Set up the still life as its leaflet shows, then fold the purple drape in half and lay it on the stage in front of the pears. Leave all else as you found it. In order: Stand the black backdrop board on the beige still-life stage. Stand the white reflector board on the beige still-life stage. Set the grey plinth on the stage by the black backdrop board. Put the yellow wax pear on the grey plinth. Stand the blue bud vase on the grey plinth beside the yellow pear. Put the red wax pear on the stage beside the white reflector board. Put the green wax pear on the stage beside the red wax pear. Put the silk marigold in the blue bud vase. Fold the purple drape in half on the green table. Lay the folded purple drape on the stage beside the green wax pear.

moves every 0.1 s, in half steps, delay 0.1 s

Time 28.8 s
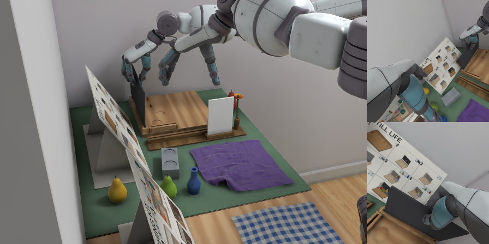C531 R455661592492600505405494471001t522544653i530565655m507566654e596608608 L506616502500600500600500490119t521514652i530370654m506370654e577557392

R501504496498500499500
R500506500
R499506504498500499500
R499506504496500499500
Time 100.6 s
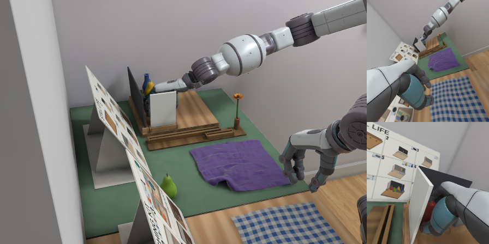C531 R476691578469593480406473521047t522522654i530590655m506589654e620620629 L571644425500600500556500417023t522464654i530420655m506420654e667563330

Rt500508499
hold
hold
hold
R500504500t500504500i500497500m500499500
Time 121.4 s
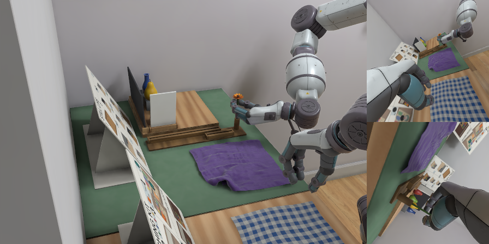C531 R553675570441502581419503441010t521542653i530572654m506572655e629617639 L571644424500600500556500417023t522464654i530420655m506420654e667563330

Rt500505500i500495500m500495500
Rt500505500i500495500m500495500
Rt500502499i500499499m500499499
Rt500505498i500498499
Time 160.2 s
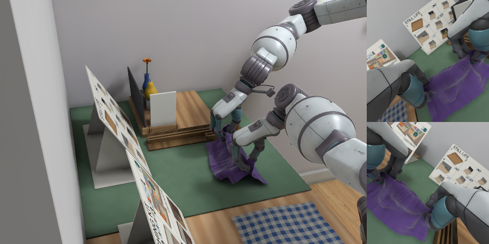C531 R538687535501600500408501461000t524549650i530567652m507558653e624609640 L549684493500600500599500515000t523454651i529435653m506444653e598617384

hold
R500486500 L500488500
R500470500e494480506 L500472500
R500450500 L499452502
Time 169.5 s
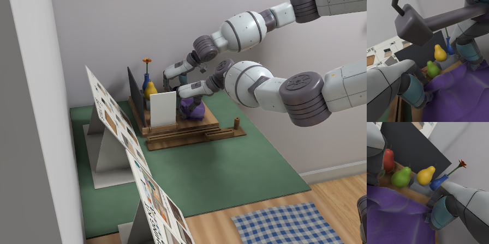C531 R491692628495598517400494505000t525549650i530567653m507558653e624600645 L501691586478596514597521512000t523454651i529435653m506444653e581619477

hold
hold
R498500499t500519492m500493496 L498500499t502476491
R496500499t499511496i500493497m500500499 L496500499t501484494i500509495m500499498
R492498497t498496501i500506501m499513501 L492498497t499498500i500496500m500487501
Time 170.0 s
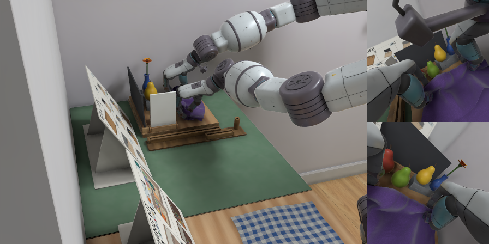C531 R491692628495598517400494505000t525549650i530567653m506558653e624600644 L501691586477596514597521513000t523454651i530435653m506443653e581619477

R491498497t497485503i500515502m500524503 L491498497t498509502i500487501m500479502
R491496497t497483503i500516502m500522502 L491496497t498512503i500486502m500481502
R490496499m500516501 L491496497m500488501
R488492498t499495501m500506500 L489492496t500505500i500496500
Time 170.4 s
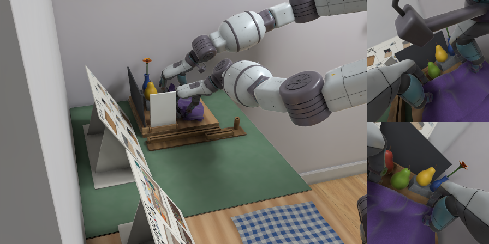C531 R489692627495598517400494505020t522538652i530579654m506578655e623600643 L499691586477596514597521513014t521459653i530425654m506425654e581619477

R489490496i500501500 L489490496t500501500
R491484497 L491486497e492486497
R492482497 L492482497
R494478498 L492478499
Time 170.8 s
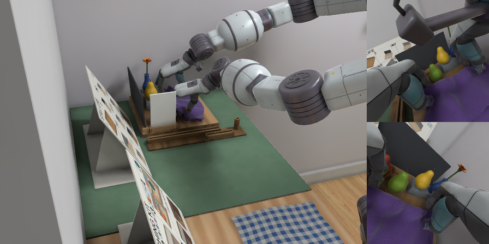C531 R487689627495598517400494505031t521533653i530584655m506584655e621599642 L497688585477596514597521513023t521464653i530421654m506421654e580616476

R497478497 L494476498
R498476499 L498474499
R498476499 L500476500
R500480500 L502482501
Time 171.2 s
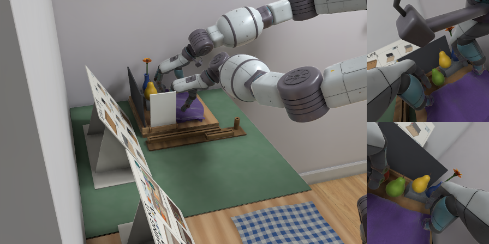C531 R486685627495598517400494505030t521533653i530584655m506584655e621597643 L496683585477596514597521513023t521464653i530421654m506421654e579615475

R502484501 L502486501
R501492503 L501492503
L499496502
hold
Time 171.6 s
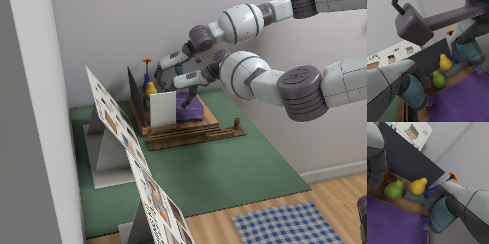C531 R486681627495598517400494505030t521533653i530584655m506584655e622596644 L496680585477596514597521513023t521464653i530421654m506421654e578614475

hold
R504506495496498494500 L522490503e495496490
R506510489491498490500 L546480508e493496483
R507512486487498489500 L564472503e496500475
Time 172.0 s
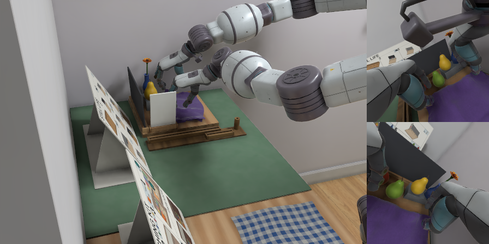C531 R487683625498599514400498504030t521533653i530584655m506584655e621596644 L501678586477596514597521512023t521464653i530421654m506421654e577613473

R509512486485498488500 L575468498e496502469
R509514486486498487500 L578468489e495504465
R509518486488498487500 L579472479e496506458
R505520487489498490500 L578472472e496504456
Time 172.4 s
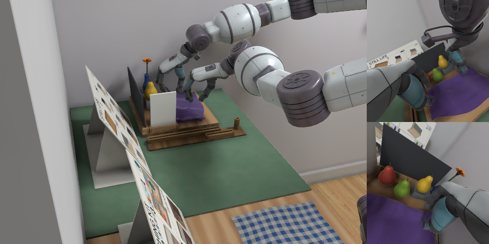C531 R489686622507600503400507503030t521533653i530584655m506584655e619597642 L517671584477596514597522512023t521464653i530421654m506421654e576614465

R505526491492498493500 L576474469e497504459
R503530497495498496500 L576474469e499504461
R504528501 L576472469e500504464
R504518501 L576472469e500504468
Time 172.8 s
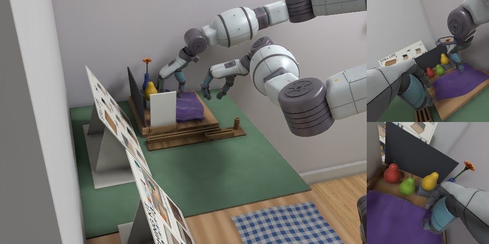C531 R490692621511599499401511501030t521533653i530584655m506584655e617599639 L534665577477596515597522512023t521464653i530421654m506421654e576615457

R508508503 L572476470e501504473
R511502504 L557482475e500504481
R513500505 L540486482e500502487
R513500505 L522494493
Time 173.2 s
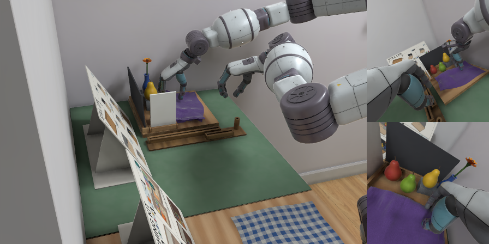C531 R492693621511599499401511501030t521533653i530584655m506584655e619600641 L547660572477596514597522512023t521464653i530421654m506421654e576616452

R513500505
R511502504
R508500503
R504498501
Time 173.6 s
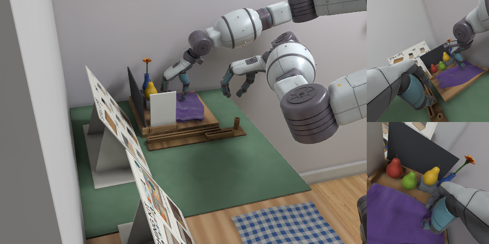C531 R495693622511599499401511501030t521533653i530584655m506584655e621599643 L547660571477596514597521512023t521464653i530421654m506421654e576616452

hold
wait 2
R500502500
R500504500
R496504499
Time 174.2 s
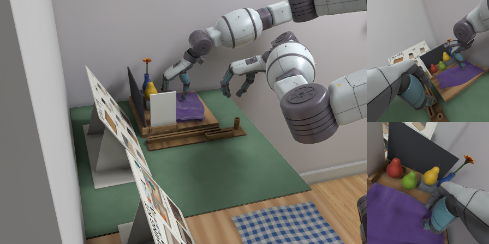C531 R495693622511599499401511501030t521533653i530584655m506584655e622599643 L547660571477596514597521512023t521464653i530421654m506421654e576616452

R494502498
R491502497
R489502496e486496491
R487500495
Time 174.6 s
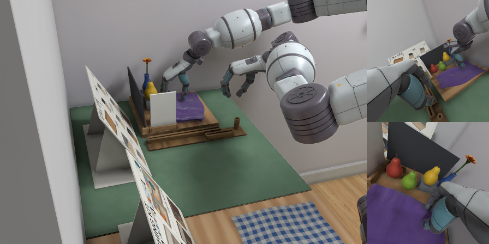C531 R493694622511599499401511501030t521533653i530584655m506584655e620599641 L547660571477596514597521512023t521464653i530421654m506421654e576616452

R488498498
R492494497
R496484499
R498466499
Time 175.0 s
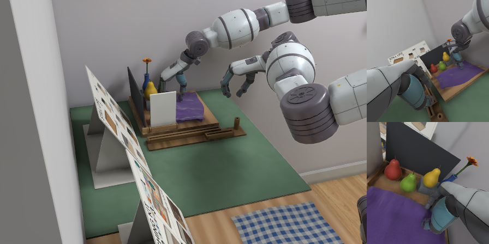C531 R491692621511599499401511501030t521533653i530583655m506584655e618599640 L547660571477596514597521512023t521464653i530421654m506421654e576616452

R504450501
R519436500
R540432501
R562444498e556464553
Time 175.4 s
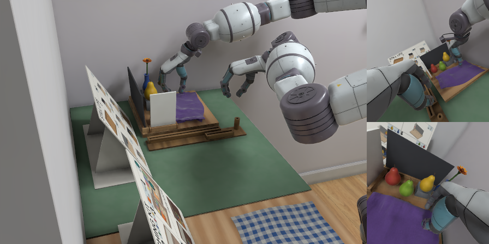C531 R493683621511599500401511501030t521533653i530583655m506584655e621595644 L547660571477596514597521512023t521464653i530421654m506421654e576616452

R578458500e566466555
R585468500e571472552
R585470500e571474546
R584474497e568476541
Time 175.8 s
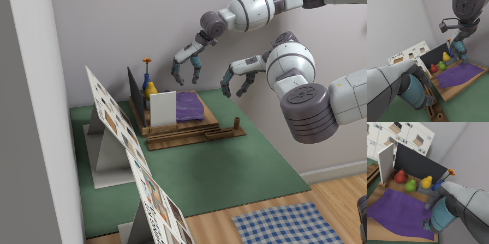C531 R511672621510600500400510501030t521533653i530583655m506584655e639587658 L548660572477596514597521512023t521464653i530421654m506421654e576616452

R578470500 L500498500
R566478500
R545484499
R522492499
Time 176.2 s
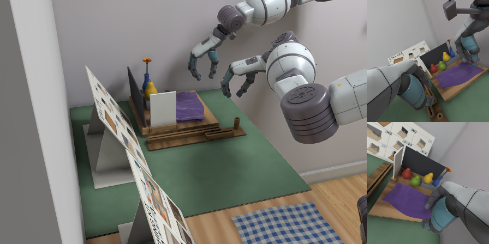C531 R526666621510599500401510501030t521533653i530583655m506584655e651583664 L548660571477596514597521512023t521464653i530421654m506421654e576616452

R506500500
hold
hold
hold
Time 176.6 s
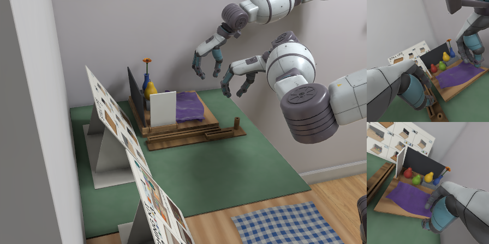C531 R528666621511599499401511501030t521533653i530583655m506584655e651582664 L547660571477596514597521512023t521464653i530421654m506421654e576616452

hold
hold
hold
hold
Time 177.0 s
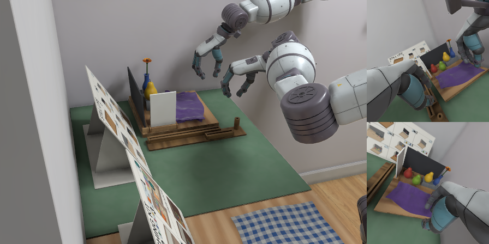C531 R528665621511599499401511501030t521533653i530583655m506584655e651582664 L548660571477596514597521512023t521464653i530421654m506421654e576616452

hold
hold
hold
hold
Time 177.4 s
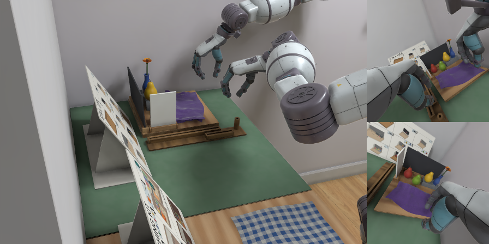C531 R528666621511599499401511501030t521533653i530583655m506584655e651582664 L548660571477596514597521512023t521464653i530421654m506421654e576616452

hold
hold
hold
hold
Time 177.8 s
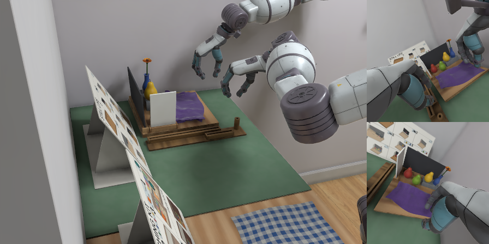C531 R528666621511599499401511501030t521533653i530583655m506584655e651582664 L548660571477596514597521512023t521464653i530421654m506421654e576616452

done
